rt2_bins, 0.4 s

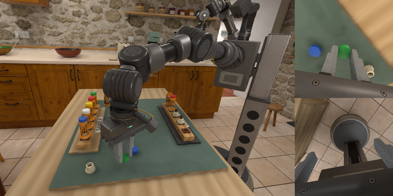R 317 16 1144, 0 0 -100, 0 -100 0, 110. L 189 912 903, 1 0 -100, 17 99 0, 23. Base. Camera -49 1160 1222, 52 -76 -38, -82 -58 5

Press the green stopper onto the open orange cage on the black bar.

0 128 128 128 128 128 128 0 147 70 154 128 128 128 255 128 128 128
